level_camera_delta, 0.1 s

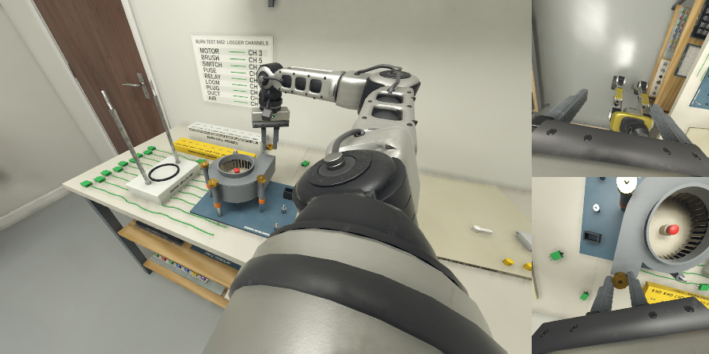R 13 308 568, 0 100 0, -99 0 -11, 25. L -304 51 -131, 0 100 0, 41 0 91, 110. Base. Head -66 38. Camera 493, 0 62 79, 100 0 0

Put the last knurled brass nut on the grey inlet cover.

R501499500500500500475 L501500500500500500500 B545500501
